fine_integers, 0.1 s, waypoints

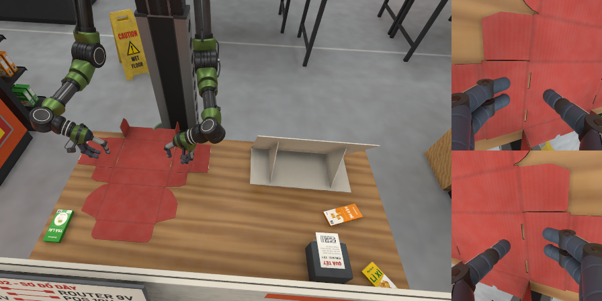R 548 -160 75, 0 39 -92, 1 -92 -39, 40, tips 0 -29 146, 12 28 147, -12 28 147. L 545 157 76, 1 -39 -92, 0 -92 39, 40, tips 0 29 145, 12 -28 147, -12 -28 147. Base. Camera 1161 383 955, -61 -2 -80, -7 100 2
54761,-15983,7487,-27411,-187,-96,3967,0,-2884,14554,1152,2767,14698,-1151,2818,14683,54466,15693,7589,27437,-7,86,3990,0,2888,14522,1152,-2838,14653,-1152,-2785,14672,0,0,0

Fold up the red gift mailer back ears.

59587,-18979,6069,-27930,-100,-255,4060,0,-2922,14578,1151,2800,14636,-1152,2781,14703,59291,18797,6270,27939,93,202,4128,0,2892,14523,1151,-2899,14704,-1151,-2798,14623,31,-55,0
